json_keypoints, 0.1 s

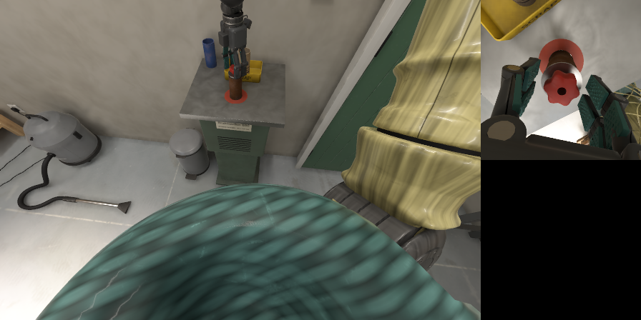R 707 -255 1009, 0 -1 -100, -98 -18 0, 64. Base. Head -23 60. Camera 111 -26 1411, 46 -19 -87, -39 -92 0
{"arm": {"points": [707.6, -254.4, 1129.4, 748.9, -247.8, 1009.3, 666.0, -262.5, 1009.5]}, "base": [0.0, 0.0, 0.000], "head": [-0.401, 1.050]}

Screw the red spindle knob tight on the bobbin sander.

{"arm": {"points": [706.9, -255.3, 1129.1, 740.7, -230.5, 1009.1, 673.5, -281.2, 1009.2]}, "head": [-0.401, 1.048]}
